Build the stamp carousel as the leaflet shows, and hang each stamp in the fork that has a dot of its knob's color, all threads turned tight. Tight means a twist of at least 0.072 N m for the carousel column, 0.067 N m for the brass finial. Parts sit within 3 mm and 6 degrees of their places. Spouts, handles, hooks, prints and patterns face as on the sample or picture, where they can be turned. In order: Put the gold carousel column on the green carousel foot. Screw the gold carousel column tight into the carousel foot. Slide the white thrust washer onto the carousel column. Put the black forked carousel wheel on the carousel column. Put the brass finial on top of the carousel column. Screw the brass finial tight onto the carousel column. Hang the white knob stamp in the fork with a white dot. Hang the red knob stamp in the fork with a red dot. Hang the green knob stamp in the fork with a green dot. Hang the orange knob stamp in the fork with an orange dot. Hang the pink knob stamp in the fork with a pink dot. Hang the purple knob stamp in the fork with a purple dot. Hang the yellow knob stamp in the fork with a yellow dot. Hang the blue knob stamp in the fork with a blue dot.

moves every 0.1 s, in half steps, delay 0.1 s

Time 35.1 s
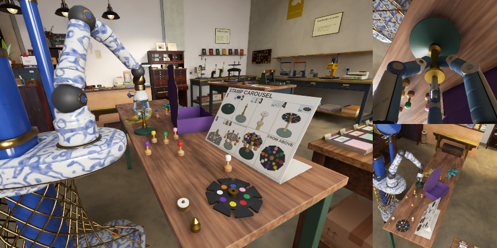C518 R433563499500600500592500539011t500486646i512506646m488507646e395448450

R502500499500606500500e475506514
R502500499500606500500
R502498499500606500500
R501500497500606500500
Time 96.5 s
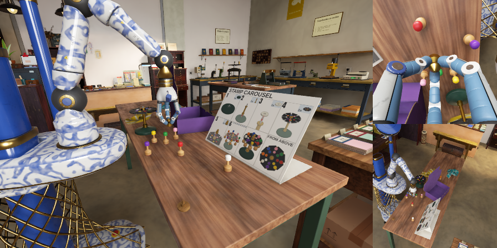C518 R476551436501600499403501525013t500486646i512507646m487507646e412441420

R444478611503458501500
R439478609503456501500
R436476606501456502500
R431474604501456502500
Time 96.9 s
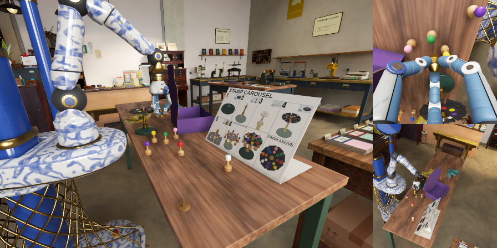C518 R464547459500600499400500494013t500486646i512507646m487507646e406440422

R428474603503454501500
R427474599503454501500
R427474599501454502500
R427474599501454502500
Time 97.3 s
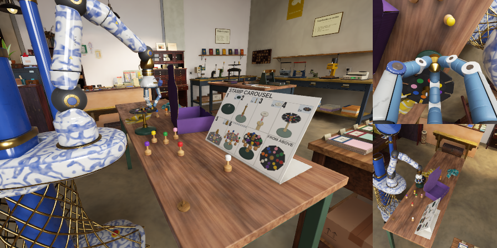C518 R448541480501600499408500462013t500486646i512507646m487507646e403440425

R428476596503456501500
R440484583503462501500
R454494565501470502500
R474510538501482502500
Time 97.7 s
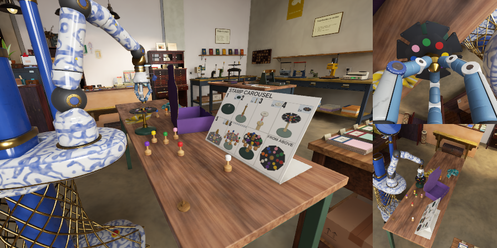C518 R436538497500600499422500438013t500486646i512507646m487507646e404442431

R487522516503492501500
R497518503t499506497i492494495m509495495
Rt499505498i494495497m507496497
R500500500
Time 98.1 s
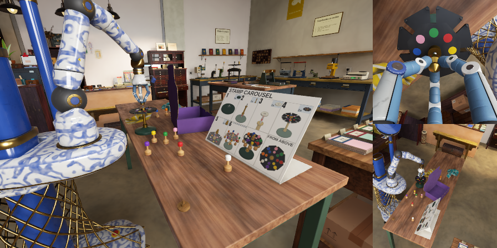C518 R434541500500600500424500435013t500486646i512507646m487507646e405442433

R500500500
Ri493496496
hold
hold
